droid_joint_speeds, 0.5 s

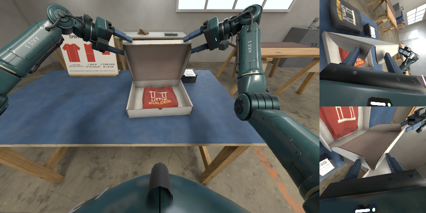R joints 76 11 -3 58 -116 94 8, 663 -137 306, 39 80 -45, -42 59 69, 72. L joints 89 42 -62 74 -72 59 24, 643 154 306, 51 -73 -45, -31 -65 69, 72. Torso joints 289. Base. Head 0 42. Camera 113 0 424, 74 0 -67, 0 -100 0

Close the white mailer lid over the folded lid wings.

[-0.08, 0.04, -0.03, 0.11, 0.10, 0.18, -0.12, 0.42, -0.05, 0.06, 0.01, 0.12, 0.07, 0.13, -0.17, 0.40, 0.000, 0.000, 0.000, 0.000, 0.00, 0.00]
